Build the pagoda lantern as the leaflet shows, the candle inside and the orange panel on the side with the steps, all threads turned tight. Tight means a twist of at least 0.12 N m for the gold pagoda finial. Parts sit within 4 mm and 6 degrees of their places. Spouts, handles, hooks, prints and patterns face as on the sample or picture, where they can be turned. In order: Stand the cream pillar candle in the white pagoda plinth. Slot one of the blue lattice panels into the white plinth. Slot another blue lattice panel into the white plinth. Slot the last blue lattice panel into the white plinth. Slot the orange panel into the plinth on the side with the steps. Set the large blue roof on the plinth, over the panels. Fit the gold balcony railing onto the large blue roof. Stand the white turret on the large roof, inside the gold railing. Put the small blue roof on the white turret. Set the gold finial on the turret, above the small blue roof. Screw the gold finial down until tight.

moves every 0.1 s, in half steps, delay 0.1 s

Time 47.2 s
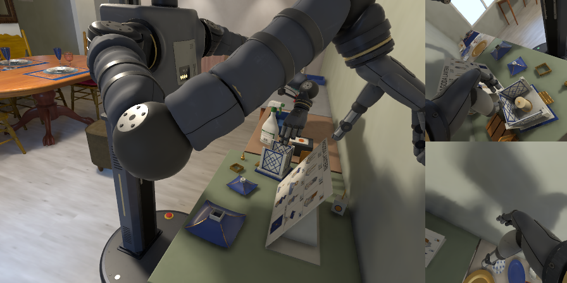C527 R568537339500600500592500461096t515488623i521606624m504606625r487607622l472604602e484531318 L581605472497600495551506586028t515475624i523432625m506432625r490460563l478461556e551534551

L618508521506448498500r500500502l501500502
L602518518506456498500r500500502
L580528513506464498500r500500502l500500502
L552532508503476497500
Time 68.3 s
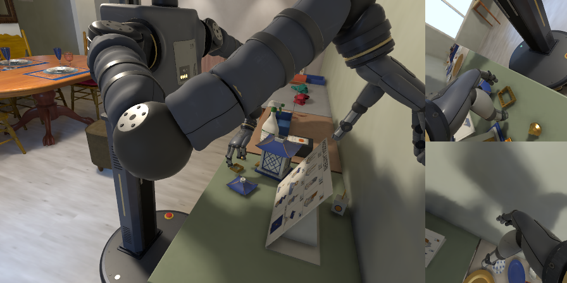C527 R568537339500600500592500461096t515488623i521606624m504606625r487607622l472604602e484531318 L533635477515598486569500572076t515498624i524408626m507408625r490460566l478461559e535540561

L500522500t500494500i500504500m500505500
L500526500t500494500i500504500m500505500
L500524500t500495500i500504500m500505500
L500520500500502500500i500504500m500504500
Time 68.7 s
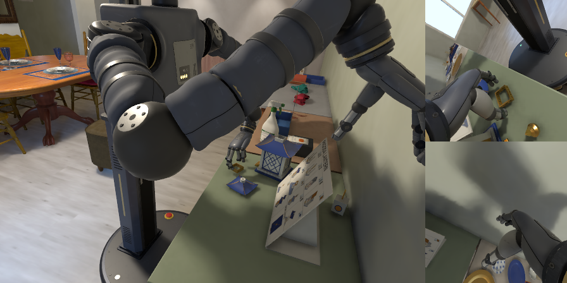C527 R568537339500600500592500461096t515488623i521606624m504606625r487607622l472604602e484531318 L534639477515598485569500572066t515493624i524411626m507412625r490460566l478461559e536542561

L500516500i500504500
L500510500t500496500i500502500m500502500
Lt500499500i500502500
hold
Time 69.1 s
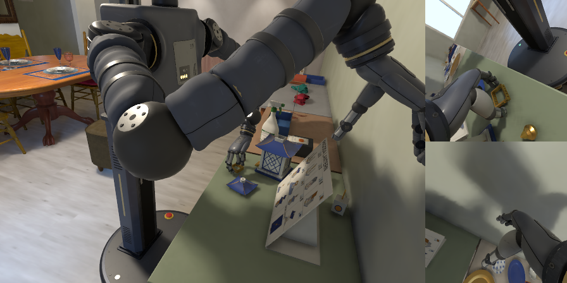C527 R568537339500600500592500461096t515488623i521606624m504606625r487607622l472604602e484531318 L533642477515598485570500572059t515490624i523416625m507416625r490460566l478461559e536545559

hold
Lt500496500i500504500m500504500
Lt500488500i500512500m500512500
Lm500512500
L501500502500500500500t500496500i500511500m500505500
